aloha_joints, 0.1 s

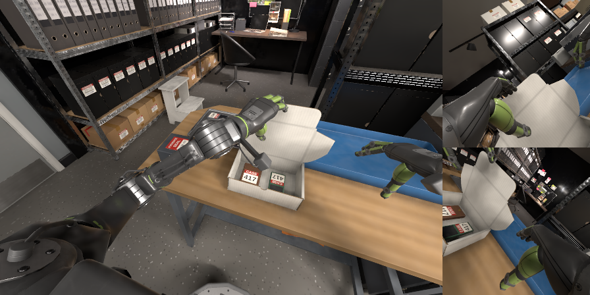R joints 42 60 -24 119 64 -68 17, 501 -252 194, 24 11 -96, 88 41 26, 96, tips 15 -12 123, 21 106 124, 4 106 125, -13 107 122, -28 104 102. L joints 45 26 -40 126 11 -63 34, 531 27 265, 69 -28 -67, -58 35 -74, 85, tips 15 3 124, 21 -97 125, 4 -97 126, -12 -97 122, -28 -97 106. Torso joints 333. Base. Head 20 43. Camera 100 27 547, 69 25 -68, 34 -94 0
[0.791, 0.447, -0.704, 2.195, 0.186, -1.101, 0.597, 0.88, 0.015, 0.003, 0.124, 0.021, -0.097, 0.125, 0.004, -0.097, 0.126, -0.012, -0.097, 0.122, -0.028, -0.097, 0.106, 0.727, 1.047, -0.422, 2.069, 1.120, -1.192, 0.290, 1.00, 0.015, -0.012, 0.123, 0.021, 0.106, 0.124, 0.004, 0.106, 0.125, -0.013, 0.107, 0.122, -0.028, 0.104, 0.102, 0.333, 0.000, 0.000, 0.000, 0.351, 0.751]

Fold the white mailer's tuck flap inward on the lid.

[0.776, 0.341, -0.701, 2.139, 0.021, -1.113, 0.662, 0.88, 0.015, 0.003, 0.124, 0.021, -0.097, 0.125, 0.004, -0.097, 0.126, -0.012, -0.097, 0.122, -0.028, -0.097, 0.106, 0.727, 1.047, -0.423, 2.068, 1.120, -1.192, 0.290, 1.00, 0.015, -0.012, 0.123, 0.021, 0.106, 0.124, 0.004, 0.106, 0.125, -0.013, 0.107, 0.122, -0.028, 0.104, 0.102, 0.333, 0.000, 0.000, 0.000, 0.349, 0.751]
